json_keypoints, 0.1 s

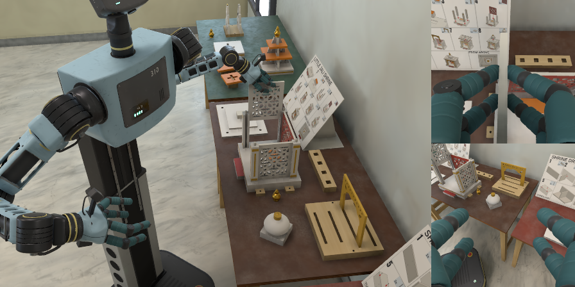R 334 -307 466, 31 85 -43, 94 -34 0, 70, tips 19 -43 131, 19 43 131, -19 43 131, -19 -43 131. L 187 612 313, 56 49 -67, 65 -76 -1, 1, tips 19 9 130, 19 -9 131, -19 -9 131, -19 9 130. Base. Camera 882 -732 1198, -46 64 -62, 82 57 -3
{"right": {"points": [296.8, -408.8, 518.2, 291.4, -291.9, 465.9, 376.1, -322.7, 466.0], "thumb": [18.9, -43.3, 130.8], "index": [18.6, 43.1, 130.8], "middle": [-18.6, 42.7, 130.9], "ring": [-18.6, -42.8, 131.0]}, "left": {"points": [119.8, 553.9, 393.6, 193.6, 604.3, 312.9, 179.8, 620.5, 313.1], "thumb": [18.7, 8.8, 130.2], "index": [18.6, -8.7, 130.7], "middle": [-18.6, -8.7, 130.7], "ring": [-18.6, 8.8, 130.3]}, "base": [0.0, 0.0, 0.000]}

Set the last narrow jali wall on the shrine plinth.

{"right": {"points": [296.9, -408.7, 518.0, 291.5, -291.8, 465.8, 376.2, -322.5, 465.9], "thumb": [18.9, -43.1, 130.5], "index": [18.6, 43.3, 130.8], "middle": [-18.6, 43.4, 130.7], "ring": [-18.6, -43.0, 131.1]}, "left": {"points": [119.5, 552.6, 338.8, 192.9, 603.5, 258.0, 179.9, 618.7, 258.2], "thumb": [18.7, -10.8, 119.6], "index": [18.6, 23.8, 108.9], "middle": [-18.6, 22.8, 109.1], "ring": [-18.6, -22.0, 108.9]}, "base": [0.1, 0.1, 0.000]}
